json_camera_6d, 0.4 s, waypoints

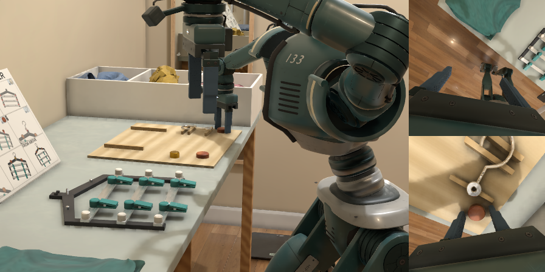R 62 -28 2269, -2 97 25, -49 -22 84, 53. L -4 -61 1088, -2 97 25, -20 -25 95, 110. Base. Camera 556, 2 -97 -25
{"right": {"position": [0.062, -0.028, 2.269], "rotation": [-0.871, 0.107, -0.480, -0.491, -0.223, 0.842], "gripper": 0.053}, "left": {"position": [-0.004, -0.061, 1.088], "rotation": [-0.979, 0.034, -0.199, -0.201, -0.246, 0.948], "gripper": 0.110}, "base": [0.000, 0.000, 0.000]}

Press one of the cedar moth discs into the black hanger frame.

{"right": {"position": [0.062, -0.028, 2.269], "rotation": [-0.871, 0.108, -0.480, -0.491, -0.223, 0.842], "gripper": 0.027}, "left": {"position": [-0.004, -0.061, 1.087], "rotation": [-0.979, 0.034, -0.199, -0.201, -0.246, 0.948], "gripper": 0.110}, "base": [0.000, 0.000, 0.000]}
